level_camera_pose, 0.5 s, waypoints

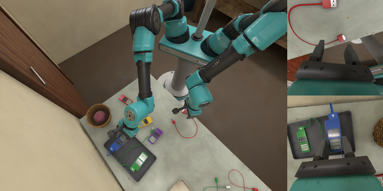R -124 731 113, -40 81 -43, -74 0 67, 39. L 232 747 253, -1 100 -1, -13 1 99, 58. Camera 805, -2 90 43, 100 3 0
R469683278460581457426500567039 L558687313499600499487501599058

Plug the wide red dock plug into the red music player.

R469685278460581457426500568029 L558687313500600499408500539058
